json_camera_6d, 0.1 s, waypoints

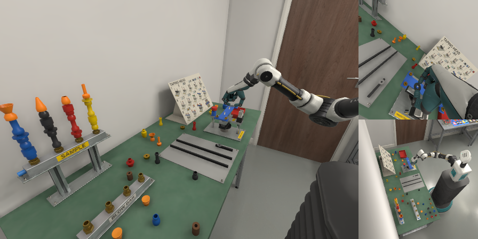R 273 -66 828, 2 90 44, -86 -21 46, 9, tips 17 30 106, 18 64 108, 6 44 68, -10 41 60, -21 40 54. Base. Camera 510, -1 -90 -44
{"arm": {"position": [0.273, -0.066, 0.828], "rotation": [-0.502, 0.386, -0.774, -0.865, -0.208, 0.457], "gripper": 0.009, "thumb": [0.017, 0.030, 0.106], "index": [0.018, 0.064, 0.108], "middle": [0.006, 0.044, 0.068], "ring": [-0.010, 0.041, 0.060], "little": [-0.021, 0.040, 0.054]}, "base": [0.000, 0.000, 0.000]}

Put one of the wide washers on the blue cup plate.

{"arm": {"position": [0.278, -0.083, 0.852], "rotation": [-0.534, 0.380, -0.755, -0.845, -0.226, 0.484], "gripper": 0.005, "thumb": [0.018, 0.033, 0.106], "index": [0.018, 0.061, 0.107], "middle": [0.006, 0.044, 0.068], "ring": [-0.010, 0.042, 0.059], "little": [-0.021, 0.040, 0.054]}, "base": [0.000, 0.000, 0.000]}
